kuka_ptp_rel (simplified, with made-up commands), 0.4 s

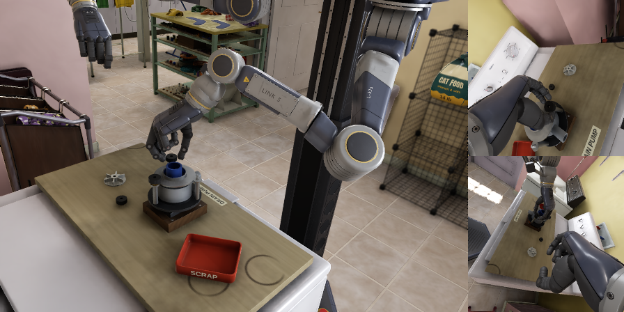R joints 68 93 -84 75 126 -84 -70, 480 -326 273, 0 0 -100, 22 98 0, 16, tips 17 25 107, 17 68 108, 6 43 74, -10 40 66, -22 39 60. L joints 16 52 -70 97 32 -79 30, 476 -47 146, 0 1 -100, -82 57 1, 26, tips 14 -27 125, 24 -67 125, 6 -67 125, -10 -42 56, -22 -42 51. Torso joints 725. Base. Camera 912 550 567, -64 -59 -49, -71 70 7

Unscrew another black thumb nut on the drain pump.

L: PTP_REL {A1 1.14, A2 6.42, A3 3.18, A4 -14.77, A5 37.35, A6 4.01, A7 -57.17}
L: GRIP(27.2)
L: SET_thumb({thumb_x 0.5, thumb_y 1.0, thumb_z 0.0})
L: SET_ring({ring_x -0.1, ring_y 1.8, ring_z 5.9})
L: SET_little({little_x 0.4, little_y 1.9, little_z 5.0})
